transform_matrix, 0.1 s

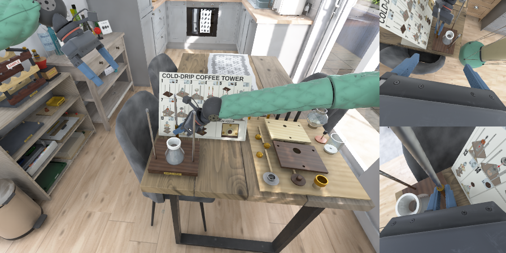R 739 -10 108, 30 65 -70, 91 -42 0, 13. L 737 205 378, -11 -52 -85, -98 19 1, 110. Base. Camera 149 -7 646, 75 -7 -66, -9 -100 0
right matrix: 0.289 0.909 0.300 0.739 0.637 -0.417 0.648 -0.010 0.714 0.004 -0.700 0.108; gripper: 0.013
left matrix: -0.157 -0.982 -0.105 0.737 -0.833 0.189 -0.521 0.205 0.531 0.006 -0.847 0.378; gripper: 0.110
base: 0.000 0.000 0.000

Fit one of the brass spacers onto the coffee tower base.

right matrix: 0.287 0.909 0.301 0.739 0.638 -0.416 0.648 -0.010 0.715 0.006 -0.700 0.105; gripper: 0.030
left matrix: -0.157 -0.982 -0.105 0.737 -0.833 0.189 -0.520 0.205 0.530 0.006 -0.848 0.379
